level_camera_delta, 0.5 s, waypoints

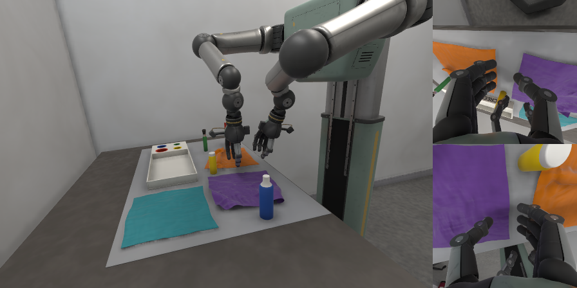R 54 316 789, 1 99 12, -12 -12 99, 43, tips 0 -31 146, 23 30 147, 0 30 147, -23 30 147. L 168 311 842, -32 92 22, 9 26 -96, 30, tips 0 25 145, 23 -23 146, 0 -23 146, -23 -23 146. Base. Camera 394, -2 30 95, 100 8 0

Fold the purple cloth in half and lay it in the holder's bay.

R435505414489506501532t500485500i500516500m500516500r500516500 L495505440489504485532t500518500i500482500m500482500r500482500
